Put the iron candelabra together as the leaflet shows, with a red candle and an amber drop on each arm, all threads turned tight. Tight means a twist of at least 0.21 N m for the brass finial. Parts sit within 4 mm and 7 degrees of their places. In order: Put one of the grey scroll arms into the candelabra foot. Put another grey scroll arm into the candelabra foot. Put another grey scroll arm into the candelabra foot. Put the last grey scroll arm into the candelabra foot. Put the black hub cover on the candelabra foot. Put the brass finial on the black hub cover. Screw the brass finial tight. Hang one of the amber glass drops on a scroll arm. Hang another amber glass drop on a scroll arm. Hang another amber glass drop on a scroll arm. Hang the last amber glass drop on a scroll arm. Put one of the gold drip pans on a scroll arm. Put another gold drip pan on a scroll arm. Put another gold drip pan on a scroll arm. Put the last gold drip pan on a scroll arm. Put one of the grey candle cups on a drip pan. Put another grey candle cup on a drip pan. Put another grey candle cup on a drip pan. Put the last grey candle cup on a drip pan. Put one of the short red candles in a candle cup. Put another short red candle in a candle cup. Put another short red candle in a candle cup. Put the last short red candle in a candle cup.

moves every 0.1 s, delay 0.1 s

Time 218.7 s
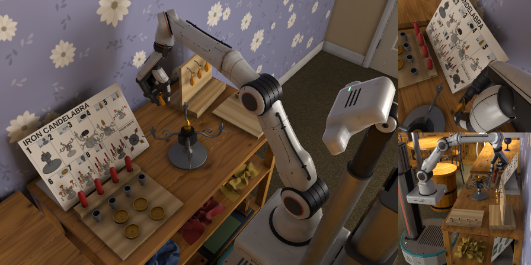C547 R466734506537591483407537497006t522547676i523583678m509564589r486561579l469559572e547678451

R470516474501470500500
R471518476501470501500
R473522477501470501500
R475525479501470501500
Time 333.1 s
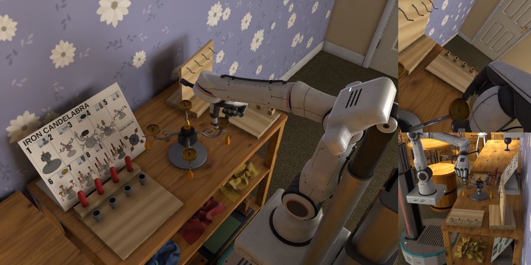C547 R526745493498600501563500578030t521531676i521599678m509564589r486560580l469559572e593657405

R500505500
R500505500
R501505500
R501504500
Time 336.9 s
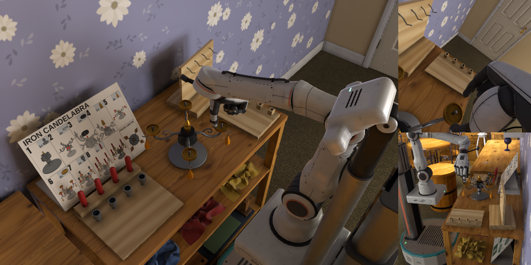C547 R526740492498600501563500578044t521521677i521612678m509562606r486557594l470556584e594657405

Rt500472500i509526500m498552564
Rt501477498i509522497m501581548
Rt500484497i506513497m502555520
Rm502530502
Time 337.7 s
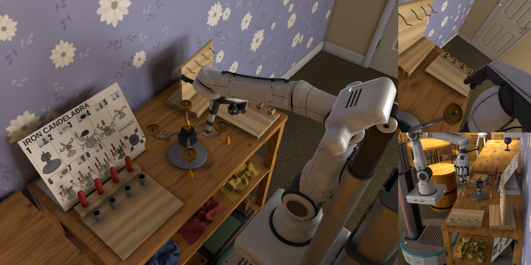C547 R526740492498600501563500578136t521485675i533648677m509648678r486557594l470556584e594657405

R484483490500495500500t500515501i500488500m500489500
R471482482500492500500t500513500i500489500m500490500
R461486475500489499500t500510500i500488500m500488500
R454489470499487499500t500510500i500488500m500488500
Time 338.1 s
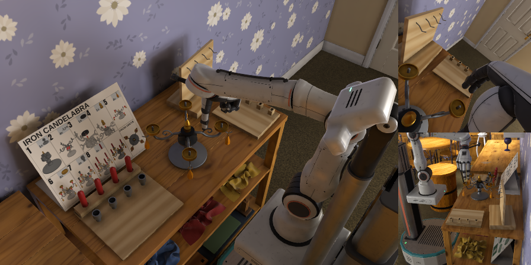C547 R516733487498600502556500583107t521502677i533630678m509631678r486557594l470556584e594657406

R451493468499486500500t500511500i500489500m500488500
R450497468499486500500t500510500i500488500m500488500
R451501468499486500500t500510500i500488500m500488500
R450504468499486501500t500510500i500488500m500488500
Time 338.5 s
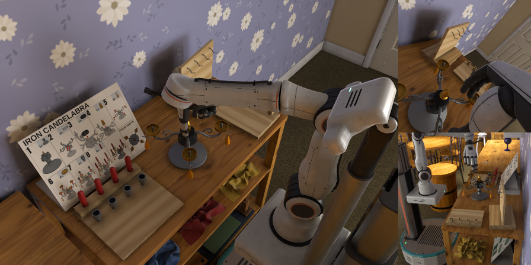C547 R495731473500600502538498593078t521515677i533614678m509615678r486557594l470556584e587656410

R451506468499486501500t500510500i500488500m500488500
R452509468498486501500t500510500i500488500m500488500
R452512468498486501500t500510500i500494500m500495500
R452516469499486501500t500510500i500496500m500496500
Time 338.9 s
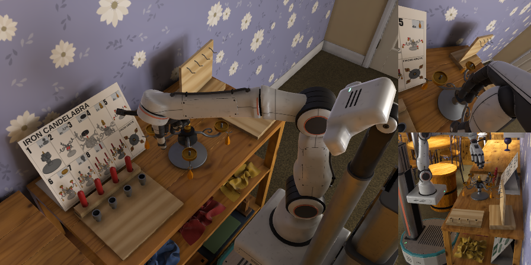C547 R473734459501600501518499598050t521528677i533598678m509599678r486557594l470556584e575657411

R454520471499486501500t500501499i500497499m500497499r500500499
R456525471499487501500t501505499i500495499m500494499r500501497l500500498
R459530473499488501500t500503500i501500500m500499500r499500500l500499500
R463536476499489502500t500505500i500499500m500499500r499500500l500499500
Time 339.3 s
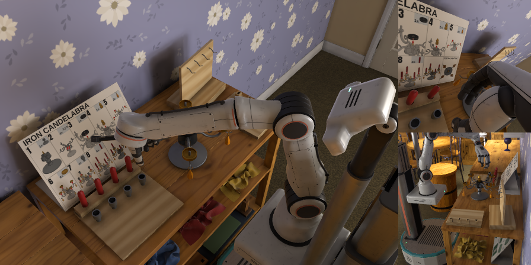C547 R453744446502600501498499600038t522535676i533594677m509594677r486557592l470556583e561660411

R470541481499491502500t500500501i500502500m500502500r500500501l500500501
R479545486499494502500t499500500i500501500
R487541491500496502500t499500500r500500501
R495529496t500501500
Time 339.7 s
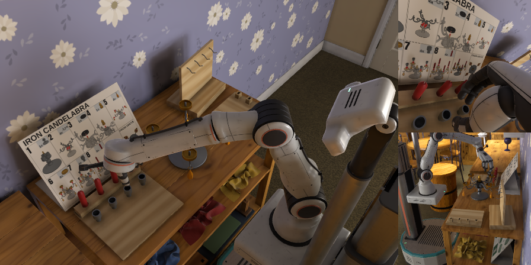C547 R441762439502600501486500599038t521536677i534596678m509596677r486557593l469556584e548665409

R500516499
R502506501499500501500
hold
hold
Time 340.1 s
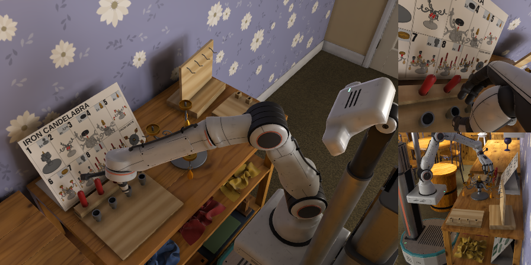C547 R440769438501600501485500599037t521537677i534596678m509596677r486557594l469556585e545667408

R501499500
hold
R501501500
R501507500
R501513500
R502517500
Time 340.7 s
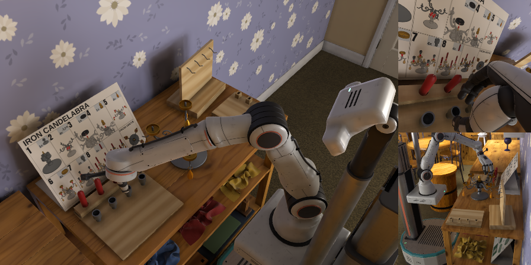C547 R440770438501600500485500599037t521537677i534596678m509596677r486557594l469556585e545667409

R502517501
R501515501
R501511500
hold
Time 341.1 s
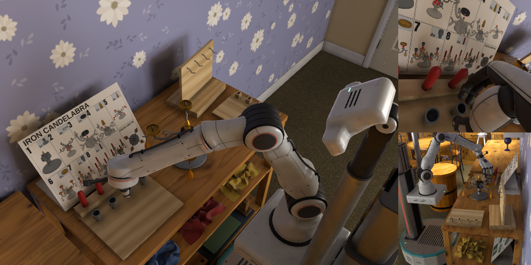C547 R440778438501600500485500599037t521537677i534596678m509596677r486557594l469556585e542668408

R501501500
hold
Rt500505500i500496501m500496501
hold
Rt500505500i500495500m500495500
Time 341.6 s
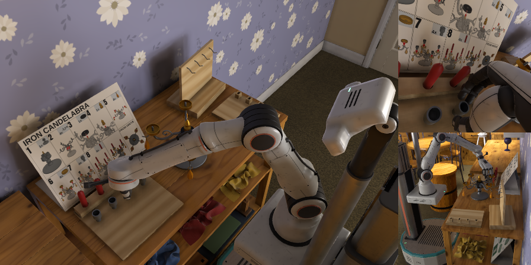C547 R440780438501600500485500599035t521538677i534595678m509595678r486557594l469556585e542669408

Rt500505500i500493500m500494500
Rt500504500i500493500m500494500
Rt500505500i500494500m500495500
Rt500502499i500498499m500499499
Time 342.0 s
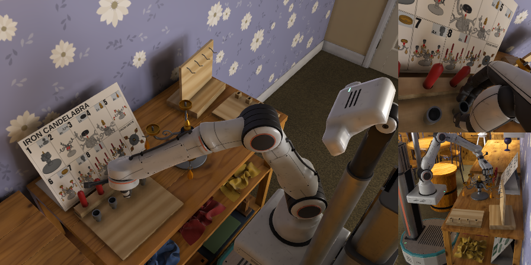C547 R440779438501600500485500599023t521544677i534588679m509589678r486557594l469556585e542669408

Rt501508497i499497498m500497498r500500498l501500498
Rt501512497i499495498m500495498r500500496l501501496
Rt501513497i499493498m500494498r500500496
Rt501512497r500500496l501501496
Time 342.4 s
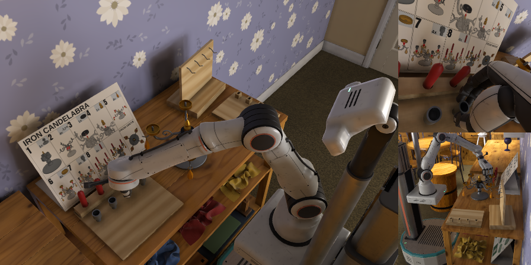C547 R440780438501600500485500599020t521545676i534586678m509587678r486557592l470556582e542669408

Rr500500496l501501497
Rr500501496l501501497
Ri498493498r500501496l500501497
hold
